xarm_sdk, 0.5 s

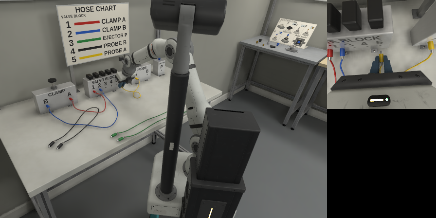R 535 481 910, 34 39 -86, 76 -65 0, 12. Base. Camera -629 168 1513, 84 3 -54, 8 -99 7
arm.set_servo_cartesian([535.5, 480.7, 910.1, 179.8, -31.0, 49.2])
arm.set_gripper_position(90)
base.move(0.0, 0.0, 0.0)

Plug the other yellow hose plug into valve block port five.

arm.set_servo_cartesian([542.6, 490.9, 909.9, 179.4, -31.4, 49.4])
arm.set_gripper_position(0)
base.move(0.1, 0.0, 0.0)
